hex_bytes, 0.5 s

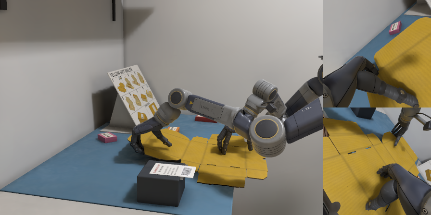R 282 413 1204, 7 100 5, -98 7 -18, 90, tips 15 -6 124, 21 99 126, 4 99 124, -12 100 122, -28 100 105. L -58 401 1131, -9 100 2, 96 9 -25, 59, tips 74 30 98, 20 -44 119, 5 -44 116, -11 -44 113, -23 -47 103. Base. Camera 1253, 0 21 98, 100 -1 0

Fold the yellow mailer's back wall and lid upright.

80080685C8127F780A0F780080080080080080080480380D80080080080080080081D9BF387B7F84F9336A88008008007F683E7DC800800800800800800800800800800800800
